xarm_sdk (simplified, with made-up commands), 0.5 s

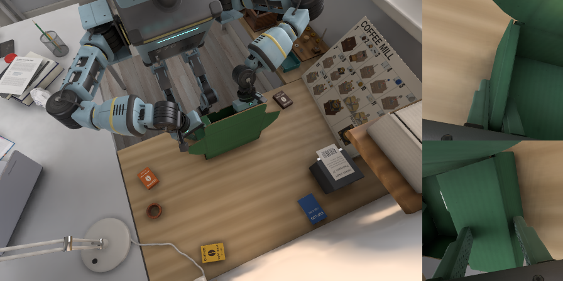R 536 -72 84, 2 42 -91, -2 -91 -42, 52. L 561 141 23, 52 -2 -85, -1 -100 2, 9. Base. Camera 894 -137 816, -39 11 -91, 41 91 -6
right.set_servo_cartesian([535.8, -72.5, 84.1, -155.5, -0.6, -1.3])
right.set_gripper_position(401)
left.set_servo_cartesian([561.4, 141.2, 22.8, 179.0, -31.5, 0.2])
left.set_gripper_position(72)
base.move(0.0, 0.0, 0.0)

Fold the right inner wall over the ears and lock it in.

right.set_servo_cartesian([559.5, -68.0, 47.0, -170.5, -23.6, -2.0])
right.set_gripper_position(345)
left.set_servo_cartesian([564.5, 142.4, 13.6, 178.9, -32.4, 0.7])
left.set_gripper_position(39)
base.move(-0.1, 0.0, 0.0)
